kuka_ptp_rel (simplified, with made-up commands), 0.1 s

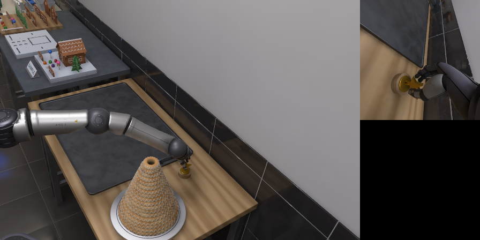R joints 93 49 -42 35 -89 58 57, 450 -651 60, 12 -32 -94, 94 35 0, 26, tips 12 20 105, 20 59 105, 5 59 105, -9 34 56. Torso joints 772. Base. Camera -511 -901 1022, 77 23 -60, 35 -93 9

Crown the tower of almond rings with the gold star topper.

PTP_REL {A1 -0.74, A2 0.30, A3 0.27, A4 -1.04, A5 0.00, A6 0.09, A7 0.57}
